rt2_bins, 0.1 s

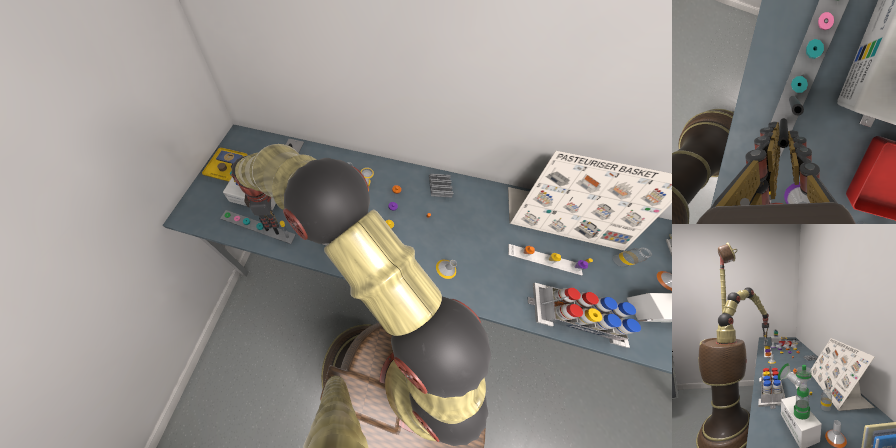R 377 569 102, 0 0 -100, 93 37 0, 11. Base. Camera 38 220 894, 45 14 -88, 30 -95 0

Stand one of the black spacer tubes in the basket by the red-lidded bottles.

0 128 128 128 128 128 128 239 128 128 128
